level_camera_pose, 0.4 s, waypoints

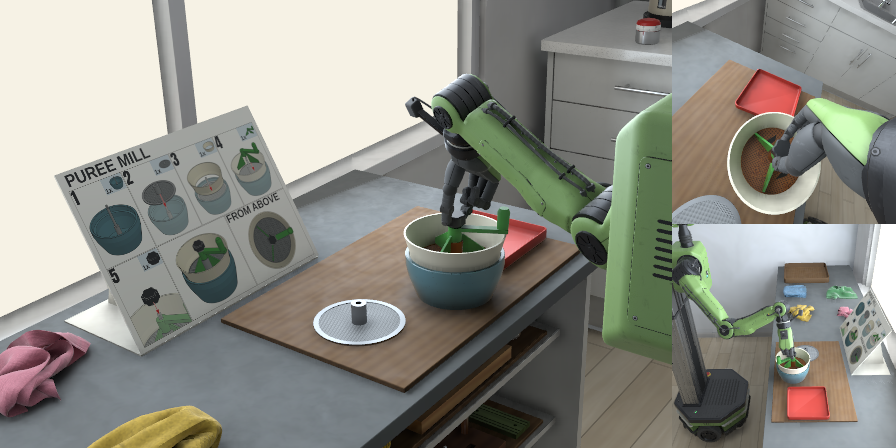R 162 617 1439, -31 95 -4, 66 24 71, 14, tips 15 27 124, 15 68 125, 7 44 71, -10 40 63. Base. Camera 764, -2 40 92, 100 5 0
R540654610469595496566524571014t500500500i500500500m500500500r500500500 B500500500

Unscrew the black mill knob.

R540654610498597476526524594000t502519494i503482494m500500496r500500496
